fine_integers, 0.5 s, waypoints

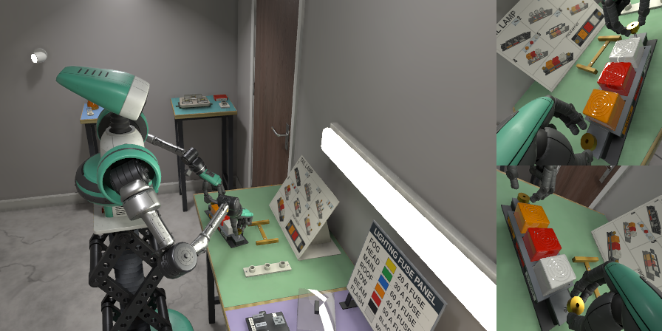R 413 -70 68, 0 0 -100, 70 71 0, 19, tips 15 29 124, 24 63 125, 6 63 125, -10 43 56, -22 42 51. L 369 193 69, 0 0 -100, -90 45 0, 29, tips 15 -25 124, 24 -69 126, 7 -69 125, -10 -40 66, -21 -39 59. Base. Camera 9 -1458 1124, 27 84 -46, 96 -29 2
41314,-6967,6784,11911,29049,-46,1903,1484,2922,12425,2403,6314,12524,616,6336,12531,-993,4254,5599,-2181,4155,5071,36884,19350,6927,-16536,26707,79,2906,1486,-2480,12417,2402,-6872,12560,658,-6899,12528,-955,-4021,6557,-2138,-3942,5927,0,0,0

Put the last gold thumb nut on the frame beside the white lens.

41338,-7083,4966,11925,29045,-39,428,1656,4456,12001,2209,5551,12330,616,5641,12234,-1011,4258,5594,-2109,4074,5120,36884,19351,6928,-16536,26707,80,2858,1470,-2494,12417,2399,-6880,12558,661,-6900,12528,-957,-4034,6553,-2156,-3956,5880,-2,5,-1
